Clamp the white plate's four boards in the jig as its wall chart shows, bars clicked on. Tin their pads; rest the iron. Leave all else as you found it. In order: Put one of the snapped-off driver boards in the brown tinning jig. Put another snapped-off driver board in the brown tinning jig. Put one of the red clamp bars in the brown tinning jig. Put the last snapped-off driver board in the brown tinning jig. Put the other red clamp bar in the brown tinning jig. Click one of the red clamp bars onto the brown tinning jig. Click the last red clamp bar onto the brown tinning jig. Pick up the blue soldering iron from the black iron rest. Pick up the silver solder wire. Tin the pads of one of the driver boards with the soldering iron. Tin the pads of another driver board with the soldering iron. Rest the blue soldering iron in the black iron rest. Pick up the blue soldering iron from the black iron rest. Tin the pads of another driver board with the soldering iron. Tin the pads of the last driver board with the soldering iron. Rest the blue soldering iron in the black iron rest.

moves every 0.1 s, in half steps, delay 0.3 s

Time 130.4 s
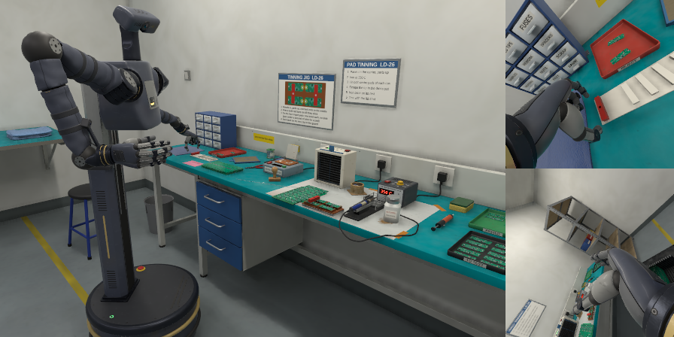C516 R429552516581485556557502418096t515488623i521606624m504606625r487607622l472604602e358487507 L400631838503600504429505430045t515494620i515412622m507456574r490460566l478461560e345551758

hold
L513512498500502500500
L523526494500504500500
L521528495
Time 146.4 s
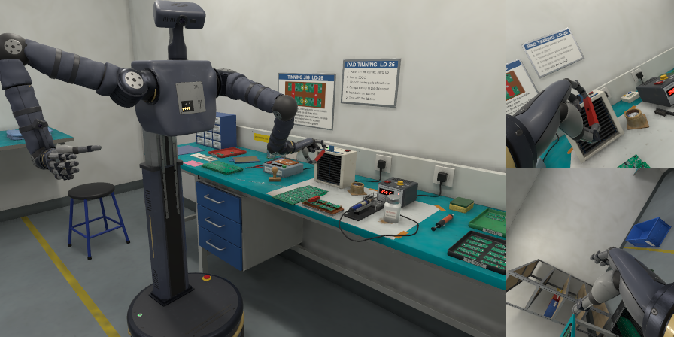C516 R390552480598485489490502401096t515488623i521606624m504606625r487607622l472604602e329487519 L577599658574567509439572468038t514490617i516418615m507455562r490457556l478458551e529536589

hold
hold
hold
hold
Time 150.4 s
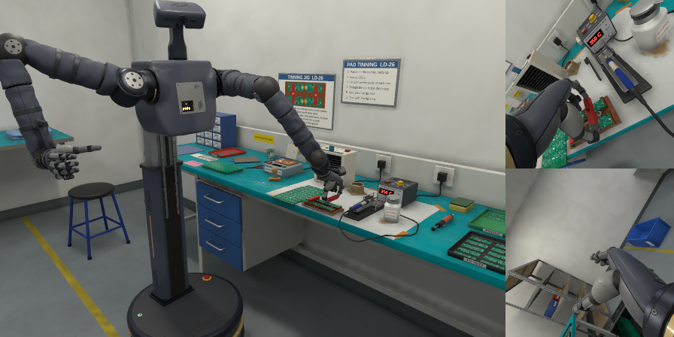C516 R390552480598485489490502401096t515488623i521606624m504606625r487607622l472604602e329487519 L579629592499600509426506433038t515490617i516418615m507455562r490457556l478458551e511519572

hold
hold
L501506498501498503500
L502514496503496506500
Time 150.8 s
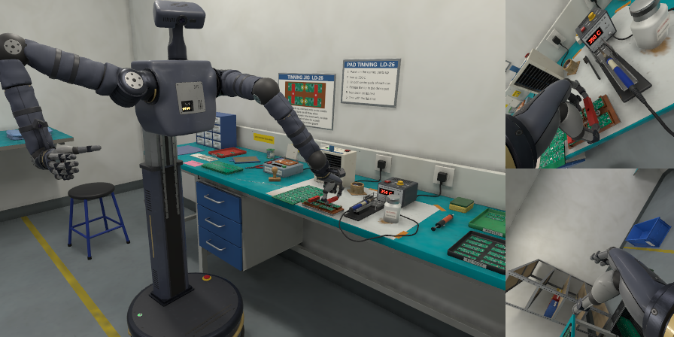C516 R389552480598485489490502401096t515488623i521606624m504606625r487607622l472604602e329487519 L579629592499600509426506433038t515490617i515418615m507455562r490457556l478458551e511520572

L501516498
L502514501501498503500
L499512502
L499512502
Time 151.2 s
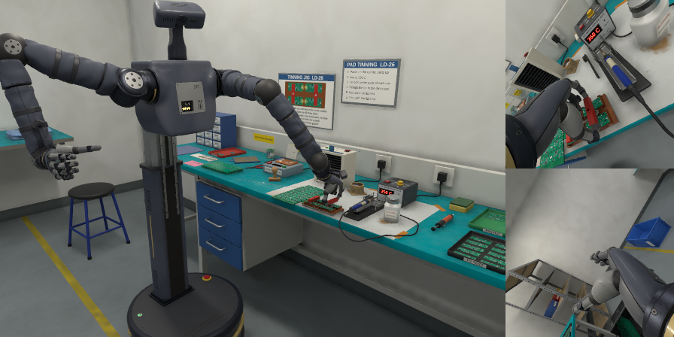C516 R389552480598485489490502401096t515488623i521606624m504606625r487607622l472604602e329487519 L579631592496599511427505432038t515490617i516418615m507455562r490457556l478458551e512521573

hold
hold
hold
L500500500
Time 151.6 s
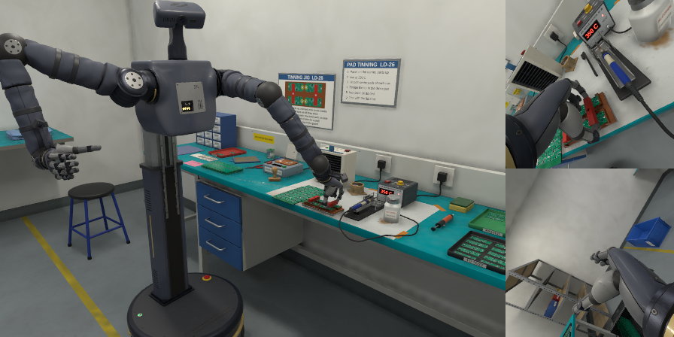C516 R389552480598485489490502401096t515488623i521606624m504606625r487607622l472604602e329487519 L579634592496599511427504431038t515490617i516419615m507455562r490457556l478458551e513523574

Lt502488499i501510499
Lt500497500i500503500
Lt500501502i500499502
Lt499502504i500498504
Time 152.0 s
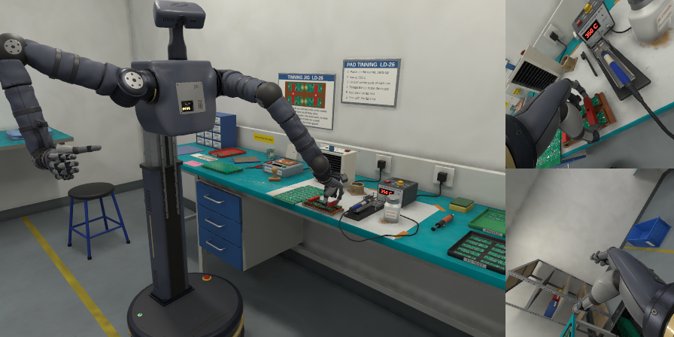C516 R390552480598485489490502401096t515488623i521606624m504606625r487607622l472604602e329487519 L579634592496599511427504431038t515490617i516419615m507455562r490457556l478458551e514524574

Lt500502505i500497506
Lt498502506i500496508m500500501
Lt500503504i500496506m500501505r500502503l500501501
Lt502502502i500497503m500501506r500502507l501502505
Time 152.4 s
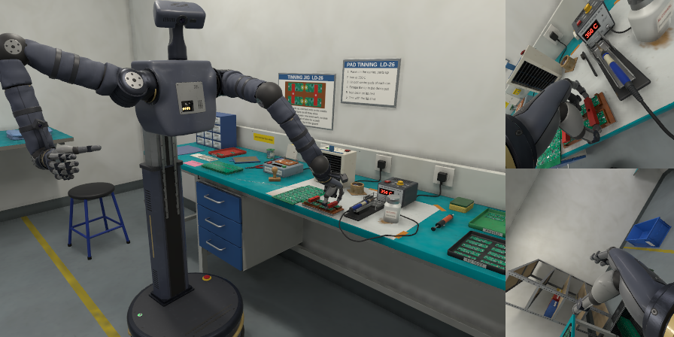C516 R390552480598485489490502401096t515488623i521606624m504606625r487607622l472604602e329487519 L579634592496599511427504431042t514493620i515416619m507455562r490457556l478458551e514524574

L500496500t502502500i500499500m500500506r500502506l500502504
L500484500m499500506r500500502l501501506
L500472500498500499500m499501505r500500502
L499474502493500496500i500499500r500500502l501500504
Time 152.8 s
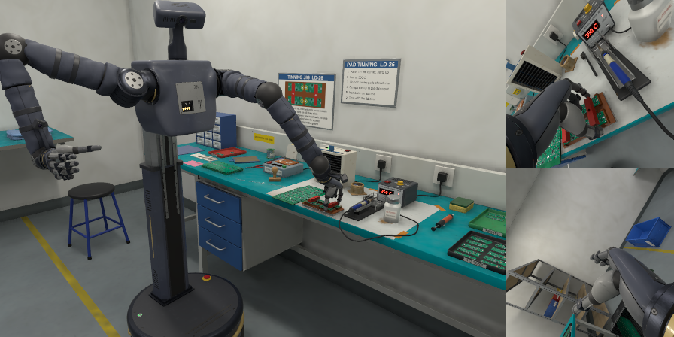C516 R390552480598485489490502401096t515488623i521606624m504606625r487607622l472604602e329487519 L579634592496599511427504431047t515496625i515410626m507456568r490459561l478460554e514524574

L497484505487502495500m500500502r500501503l500500502
L497492505485502494500r500500502
L498496504489502494500r500500502
L499498502495500497500
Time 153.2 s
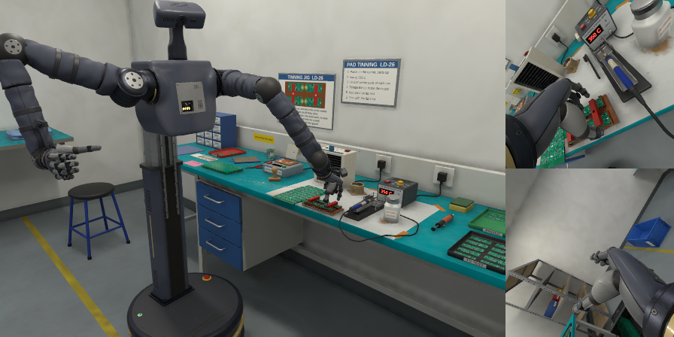C516 R390552480598485489490502401096t515488623i521606624m504606625r487607622l472604602e329487519 L579629592497600507427503431048t515497624i515410625m506457573r490460564l479461559e513519573

L500500500
hold
Lt500498499i500504495
Lt501492493i501512483
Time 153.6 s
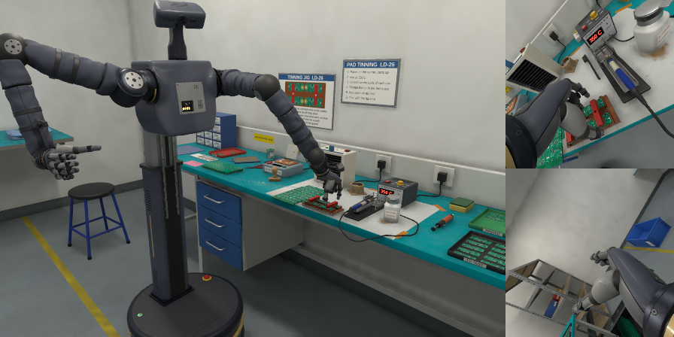C516 R390552480598485489490502401096t515488623i521606624m504606625r487607622l472604602e329487519 L579628592500600500427500432049t515497624i515410625m506456574r490460566l478461560e511517572

Lt501488484i501511483
Lt500491484i501509489
Lt500491489i501509497
Lt501490496i501505499
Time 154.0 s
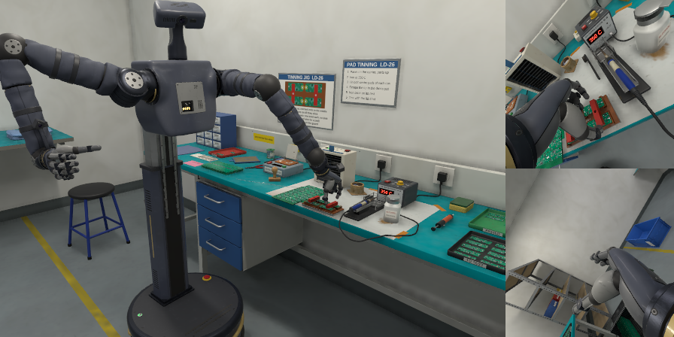C516 R390552480598485489490502401096t515488623i521606624m504606625r487607622l472604602e329487519 L579629592500600500427500432037t516490620i516421614m506456574r490460566l478461560e512517572

Lt501494499i501505500
Lt500498500i500503500
hold
Lt500499500
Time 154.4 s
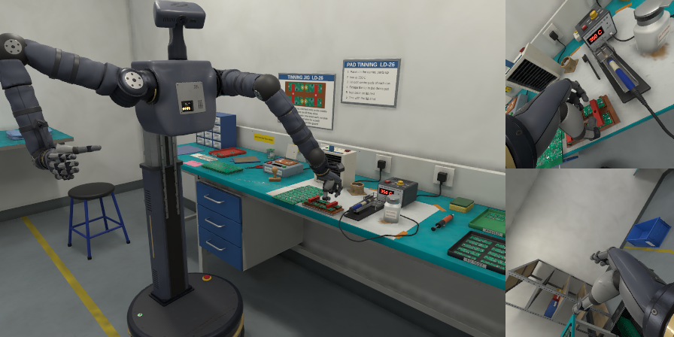C516 R390552480598485489490502401096t515488623i521606624m504606625r487607622l472604602e329487519 L579629592500600500427500432020t517478606i517429607m506456574r490460566l478461560e512517572

Lt500501500
Lt500496499i501505499m500500499r500500499l501500499
Lt500497500i500501500m501500500r500500499l501500500
Lt501495499i501504499m500500499l500500499
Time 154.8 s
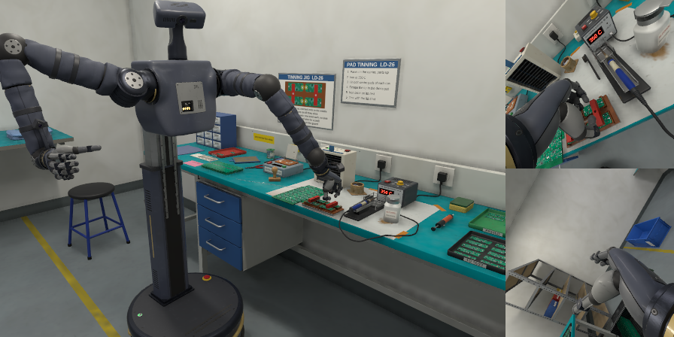C516 R390552480598485489490502401096t515488623i521606624m504606625r487607622l472604602e329487519 L579629592500600500427500432017t517476606i517432608m506456574r490460566l478461560e512517572

L500504500t500499500i499498500m500500501r500500501l500500501
L500516500
L500526500
L500526500i500499501
